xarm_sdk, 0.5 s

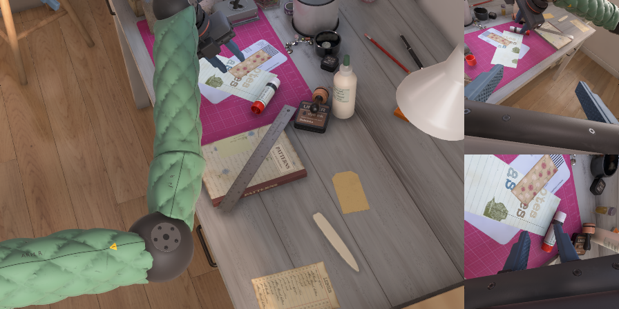R 881 197 93, 48 -5 -87, 87 -11 49, 37. L 606 410 228, 51 -72 -46, -80 -60 5, 110. Camera 558 -939 1220, 16 61 -77, 94 -34 -7
right.set_servo_cartesian([881.1, 197.5, 93.0, 151.0, -0.7, 83.0])
right.set_gripper_position(283)
left.set_servo_cartesian([605.6, 409.7, 228.4, 173.9, -62.3, -47.8])
left.set_gripper_position(850)

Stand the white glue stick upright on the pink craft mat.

right.set_servo_cartesian([909.6, 181.8, 89.1, 162.6, 3.5, 66.5])
right.set_gripper_position(360)
left.set_servo_cartesian([605.7, 409.7, 228.2, 174.0, -62.3, -48.0])
